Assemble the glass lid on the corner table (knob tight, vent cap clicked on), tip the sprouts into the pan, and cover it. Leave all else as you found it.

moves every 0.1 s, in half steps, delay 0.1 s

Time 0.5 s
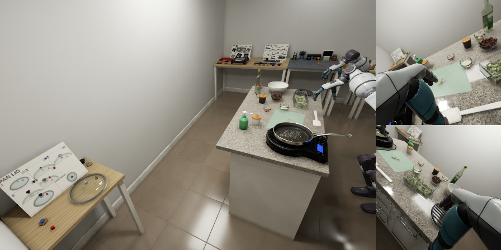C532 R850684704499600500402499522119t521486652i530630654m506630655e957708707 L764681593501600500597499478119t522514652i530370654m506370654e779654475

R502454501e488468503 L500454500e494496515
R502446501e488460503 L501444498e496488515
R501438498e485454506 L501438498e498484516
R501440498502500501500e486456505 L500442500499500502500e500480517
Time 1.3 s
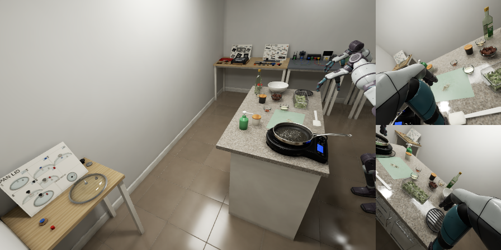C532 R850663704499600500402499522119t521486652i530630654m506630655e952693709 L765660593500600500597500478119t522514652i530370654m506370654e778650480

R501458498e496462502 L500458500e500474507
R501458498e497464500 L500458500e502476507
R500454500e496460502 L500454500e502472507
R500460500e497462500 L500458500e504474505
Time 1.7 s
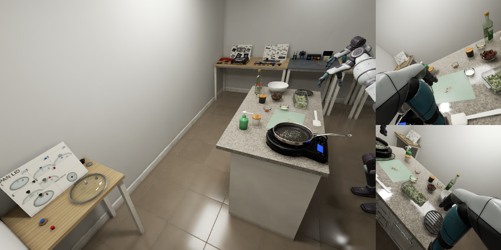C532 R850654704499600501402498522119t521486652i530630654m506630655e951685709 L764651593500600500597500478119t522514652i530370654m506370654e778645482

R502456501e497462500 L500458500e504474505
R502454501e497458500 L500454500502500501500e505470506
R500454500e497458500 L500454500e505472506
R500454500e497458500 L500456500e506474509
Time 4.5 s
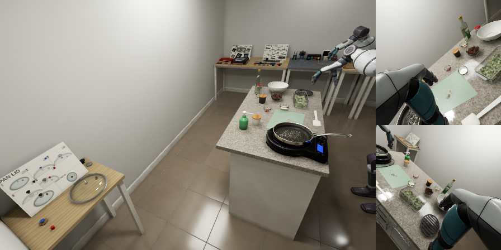C532 R850635705499600500402499522119t521486652i530630654m506630655e949666709 L753650593499599488584494447119t522514652i530370654m506370654e786612473

L445532451507512498500e533442440
L444530445508510496500e532450444
L443518442510506497500e533454447
L446512442511504498500e532458451
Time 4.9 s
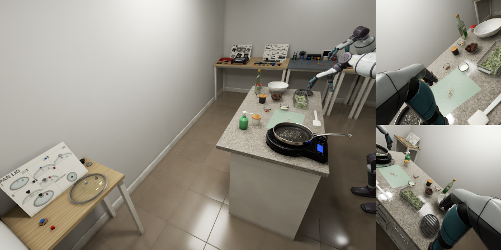C532 R850635705499600500402499522119t521486652i530630654m506630655e949666709 L743657584501600491579494440119t522514652i530370654m506370654e792601462

L451512445512502501500e529468454
L459506451510502503500e526472462
L467504460509500502500e521480468
L474500471e516484479
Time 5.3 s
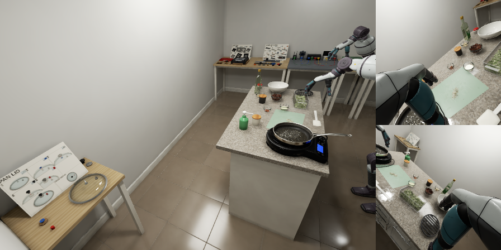C532 R850635704499600500402499522119t521486652i530630654m506630655e949666709 L733659574500600498578498438119t522514652i530370654m506370654e798594453

L483500482504500501500e508492489
L493500492502500501500
hold
hold
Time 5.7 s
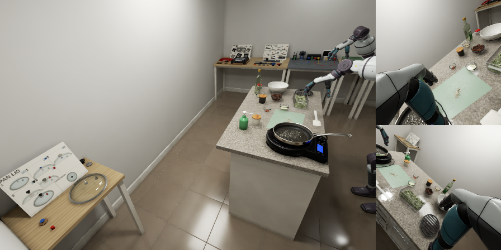C532 R850635704499600500402499522119t521486652i530630654m506630655e949666709 L730659570500600500578500438119t522514652i530370654m506370654e800592450

hold
hold
hold
B501502500
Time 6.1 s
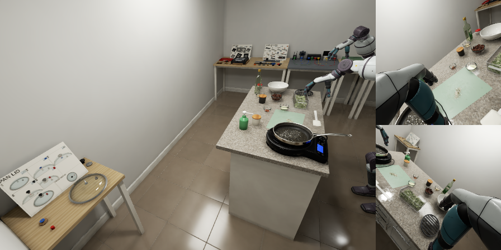C532 R850635704499600500402499522119t521486652i530630654m506630655e949666709 L730659570500600500579500438119t522514652i530370654m506370654e800592450

B502503499
B502504499
B502505499
L500500500 B503507499
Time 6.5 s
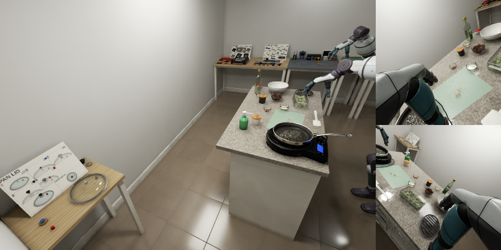C532 R849635704499600500402499522119t521486652i530630654m506630655e949666708 L730659570500600500578500438119t522514652i530370654m506370654e799592450

B504508499
B505509498
B506510498
B506512498
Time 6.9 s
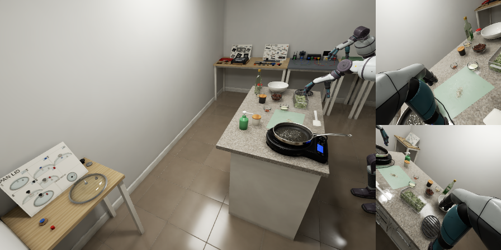C532 R848635701499600500403499522119t521486652i530630654m506630655e947666705 L728659568500600500578500438119t522514652i530370654m506370654e797592447

B507513498
B507514498
B508515497
B508517497
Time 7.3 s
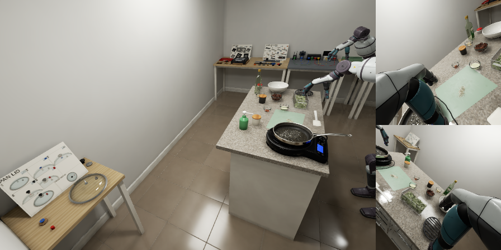C532 R845635697499600500403499523119t521486652i530630654m506630655e944666701 L724659564500600500578500437119t522514652i530370654m506370654e793592444

B509518497
B510519497
B511520497
B511521496
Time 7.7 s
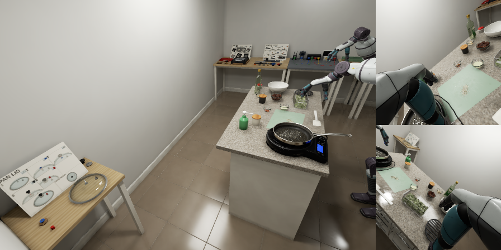C532 R841635691499600500403499524119t521486652i530630654m506630655e941666695 L719659560500600500577500437119t522514652i530370654m506370654e787592439

B511522496
B512524496
B513525496
B513526495
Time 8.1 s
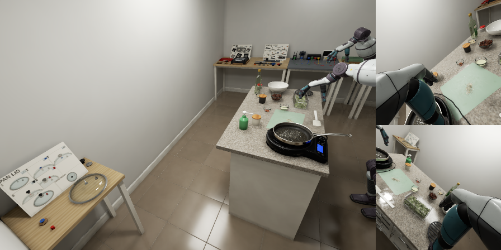C532 R836635685499600500403499525119t521486652i530630654m506630655e936666687 L712659554500600500577500436119t522514652i530370654m506370654e779592433

B513526495
B514527495
B515529495
B516530495
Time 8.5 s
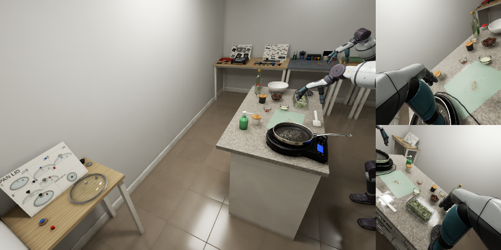C532 R830635677499600500404499526119t521486652i530630654m506630655e930666678 L705659548500600500576500435119t522514652i530370654m506370654e770592426

B516531495
B516531495
B516532494
B517533494
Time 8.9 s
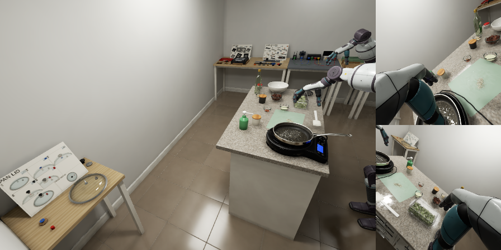C532 R823635667499600500404499528119t521486652i530630654m506630655e923666667 L695659540500600500575500434119t522514652i530370654m506370654e760592417

B518534494
B518535494
B518536494
B519537494
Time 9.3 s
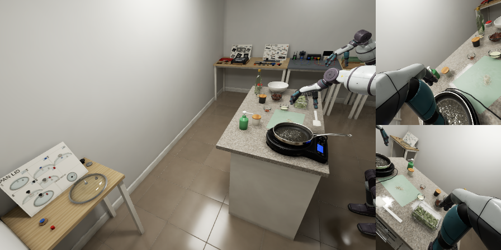C532 R815635657499600500404499529119t521486652i530630654m506630655e915666655 L686659533500600500574500432119t522514652i530370654m506370654e748592409

B520537494
B520538493
B520538493
B520539493
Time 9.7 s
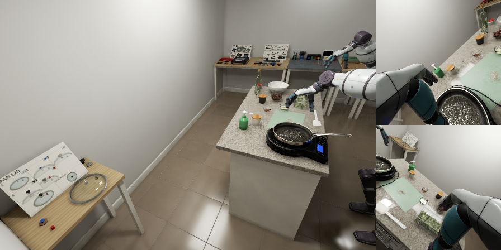C532 R806635646499600500405499531119t521486652i530630654m506630655e906666643 L674659524500600500572500431119t522514652i530370654m506370654e734592399

B520540493
B521541493
B521541493
B522541493
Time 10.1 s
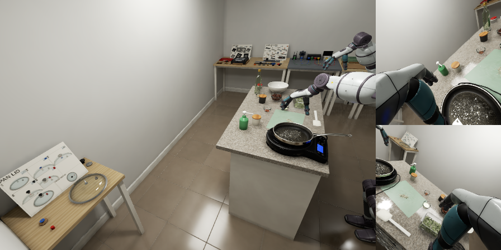C532 R797635635499600500406499533119t521486652i530630654m506630655e897666629 L662659515500600500571500430119t522514652i530370654m506370654e720592389

B522542493
B522542493
B522543492
B522543492
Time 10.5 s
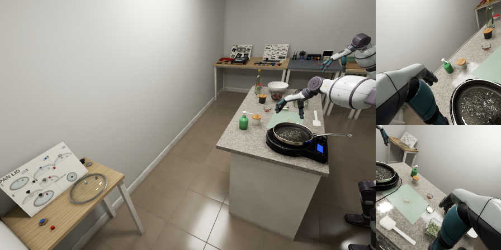C532 R786635623499600500406499535119t521486652i530630654m506630655e886666616 L649659506500600500570500428119t522514652i530370654m506370654e704592379

B522544492
B523544493
B523544493
B523544492
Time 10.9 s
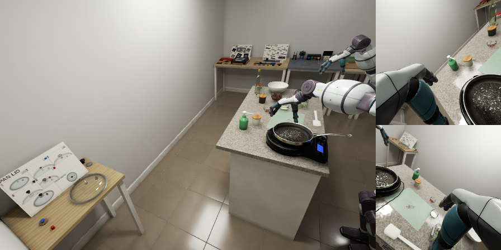C532 R775635611499600500407499537119t521486652i530630654m506630655e875666601 L636659497500600500568500427119t522514652i530370654m506370654e688592369

B523544492
B523544492
B523544493
B523545492
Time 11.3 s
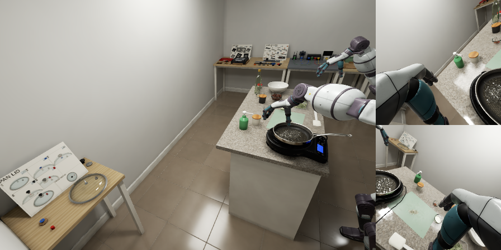C532 R763635599499600500408499539119t521486652i530630654m506630655e863666587 L622659488500600500566500425119t522514652i530370654m506370654e671592359

B523545492
B523545492
B523545493
B524545492
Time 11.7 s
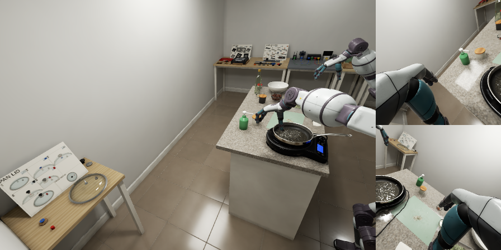C532 R751635587499600500409499541119t521486652i530630654m506630655e851666573 L608659479500600500565500424119t522514652i530370654m506370654e654592349

B524545492
B523544492
B523544493
B523544492
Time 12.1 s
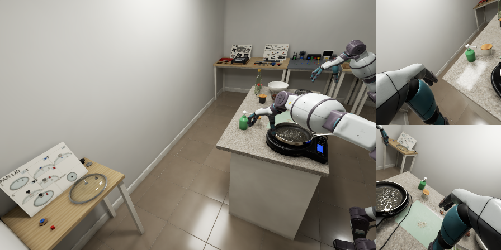C532 R739635575499600500410499543119t521486652i530630654m506630655e839666559 L593659471500600500563500422119t522514652i530370654m506370654e637592339

B523544492
B522544492
B522543493
B522543493
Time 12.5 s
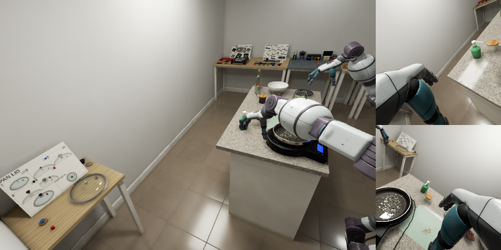C532 R727635564499600500411499545119t521486652i530630654m506630655e826666546 L579659463500600500561500421119t522514652i530370654m506370654e620592331

B522542493
B522542492
B522541493
B521541493
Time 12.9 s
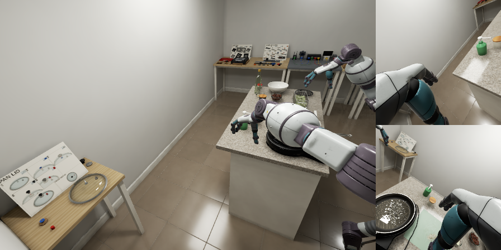C532 R715635554499600500412499547119t521486652i530630654m506630655e814666534 L565659456500600500560500420119t522514652i530370654m506370654e603592322

B521541493
B521540493
B521540493
B520539493
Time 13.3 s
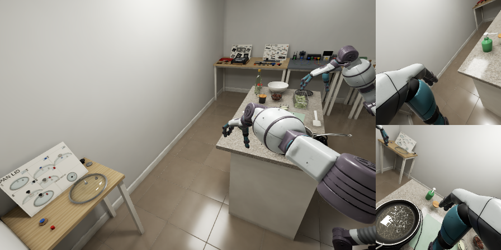C532 R703635544499600500412499548119t521486652i530630654m506630655e801666522 L551659449500600500558500419119t522514652i530370654m506370654e586592315

B519538493
B519537494
B519537494
B519536494
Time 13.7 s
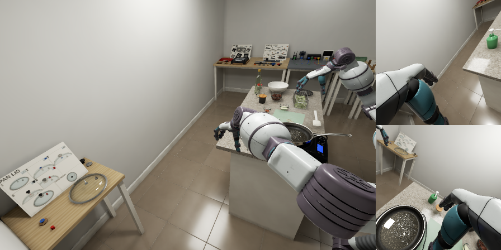C532 R692635535499600500413499550119t521486652i530630654m506630655e790666511 L538659443500600500557500418119t522514652i530370654m506370654e571592308

B518535494
B518534494
B517534494
B517533494
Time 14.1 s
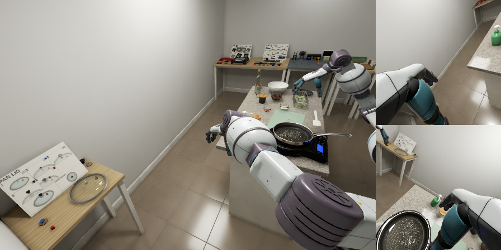C532 R682635527499600500414499551119t521486652i530630654m506630655e779666501 L526659437500600500555500417119t522514652i530370654m506370654e556592302

B516532494
B516531494
B516530495
B515529495
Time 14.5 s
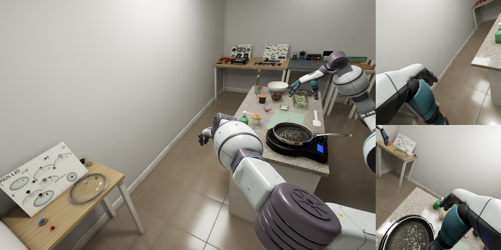C532 R673635520499600500415499553119t521486652i530630654m506630655e769666492 L515659433500600500554500416119t522514652i530370654m506370654e543592297

B514528495
B514527495
B514526496
B513525496
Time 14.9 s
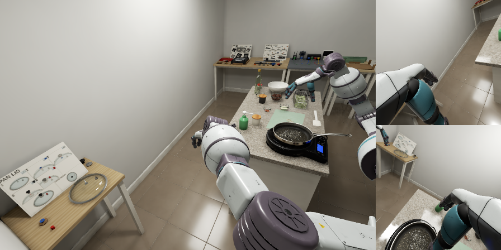C532 R664635514499600500416499554119t521486652i530630654m506630655e760666484 L506659429500600500553500415119t522514652i530370654m506370654e532592292

B512524496
B512523496
B511521496
B510520496
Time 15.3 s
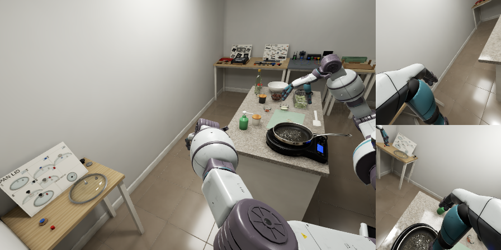C532 R657635508499600500416499555119t521486652i530630654m506630655e752666478 L497659425500600500552500414119t522514652i530370654m506370654e521592289

B510519497
B510519497
B509517497
B508516497
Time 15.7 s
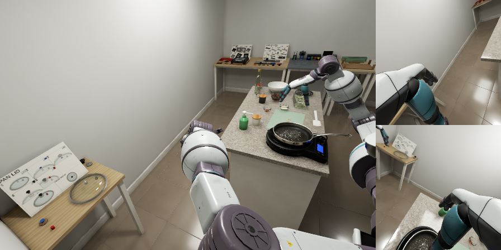C532 R651635504499600500417499556119t521486652i530630654m506630655e746666473 L491659423500600500551500414119t522514652i530370654m506370654e513592286

B507515498
B507514498
B506512498
B506510498
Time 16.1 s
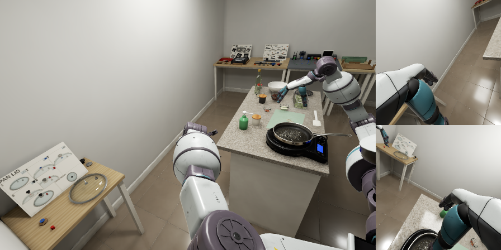C532 R646635501499600500417499556119t521486652i530630654m506630655e741666469 L486659421500600500550500414119t522514652i530370654m506370654e507592283

B505509498
B504509498
B503508499
B503506499
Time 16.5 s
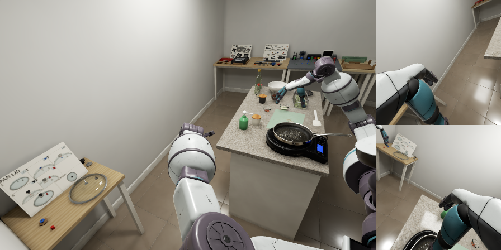C532 R643635500499600500418499557119t521486652i530630654m506630655e738666467 L483659420500600500550500413119t522514652i530370654m506370654e503592282

B503504499
B502503499
hold
hold
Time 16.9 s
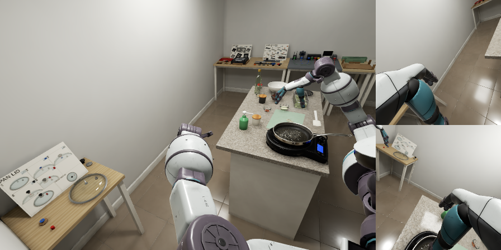C532 R642635499499600500418499557119t521486652i530630654m506630655e736666465 L481659419500600500550500413119t522514652i530370654m506370654e501592282

B502499502
B506497504
B511494507
B516490510
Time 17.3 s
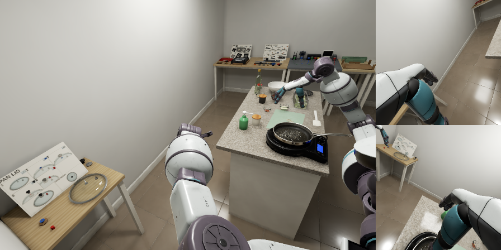C532 R641635499499600500417499556119t521486652i530630654m506630655e735666467 L480658419500600500550500414119t522514652i530370654m506370654e500592282

B521487513
B525485516
B529483518
B533481521
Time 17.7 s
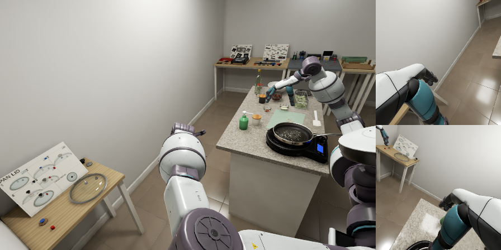C532 R629635509499600500415499553119t521486652i530630654m506630655e726666478 L472659422500600500553500416119t522514652i530370654m506370654e498592285

B537478523
B541476526
B545474528
B549472531
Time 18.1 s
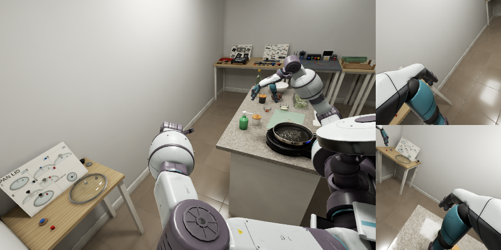C532 R609635522499600500412499547119t521486652i530630654m506630655e708666497 L458659425500600500559500419119t522514652i530370654m506370654e493592290

B552470533
B555469535
B557467536
B560466537
